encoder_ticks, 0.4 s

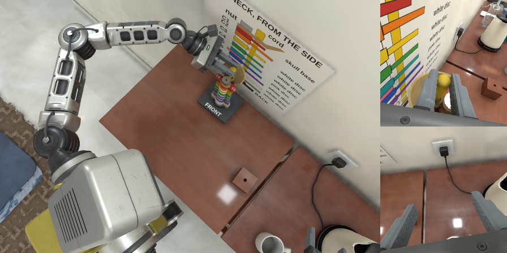R joints 120 91 -93 107 -83 73 1, 451 -415 357, 65 20 -73, 30 -96 0, 80. L joints 92 50 -89 86 132 -38 134, 589 117 309, 42 -80 -42, -88 -47 0, 19. Torso joints 422. Base. Camera 253 -97 1117, 14 18 -97, 79 -61 0
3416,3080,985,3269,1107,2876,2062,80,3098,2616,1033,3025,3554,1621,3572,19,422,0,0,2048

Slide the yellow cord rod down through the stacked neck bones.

3415,3081,984,3269,1107,2875,2062,80,3074,2617,1017,3028,3565,1649,3534,41,423,0,0,2048
